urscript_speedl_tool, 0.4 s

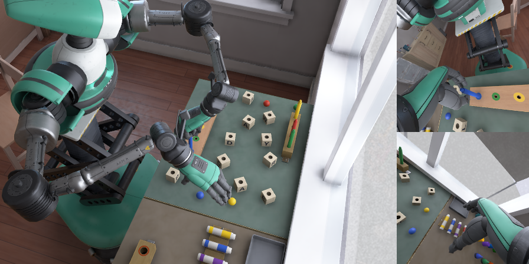R 27 922 557, 0 100 0, 95 0 -31, 96, tips 15 -12 123, 21 106 124, 4 106 125, -13 107 122, -28 104 102. L -18 1032 831, 0 100 1, 99 -1 16, 22, tips 15 -28 124, 23 -65 125, 6 -65 125, -10 -40 66, -21 -39 60. Base. Camera 1157, 1 78 63, 100 -1 0

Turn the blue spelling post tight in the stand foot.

speedl(in_tool([0.000, 0.000, 0.000, 0.00, 0.00, 0.00]), a=5) # right
rq_move(0) # right
set_thumb([0.000, 0.000, 0.000]) # right
set_index([0.000, 0.000, 0.000]) # right
set_middle([0.000, 0.000, 0.000]) # right
set_ring([0.000, 0.000, 0.000]) # right
set_little([0.000, 0.000, 0.000]) # right
speedl(in_tool([-0.002, 0.001, 0.001, 0.00, 0.01, -1.94]), a=5) # left
rq_move(195) # left
set_thumb([0.000, 0.000, 0.000]) # left
set_index([0.000, 0.000, 0.000]) # left
set_middle([0.000, 0.000, 0.000]) # left
set_ring([0.000, 0.000, 0.000]) # left
set_little([0.000, 0.000, 0.000]) # left
set_base([0.000, 0.000, 0.000])
